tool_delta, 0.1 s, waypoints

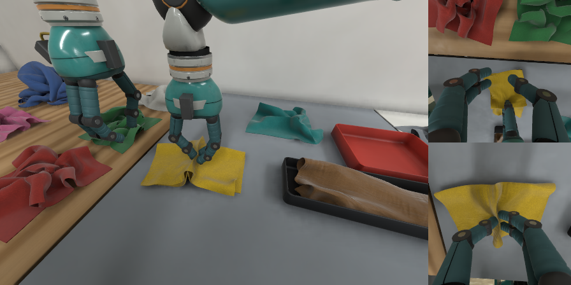R -32 207 230, 0 100 -1, 99 0 -13, 0, tips 0 -11 145, 12 5 147, -12 6 147. L -167 149 236, 0 100 0, 28 0 96, 28, tips 0 23 145, 12 -22 146, -12 -22 146. Base. Head 0 38. Camera 249, 0 62 79, 100 0 0

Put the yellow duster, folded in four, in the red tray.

R500500459500500500500t500516493i500488494m500487494 L500500500500500500501t500500500i500499500m500500500 B500500500 E498500
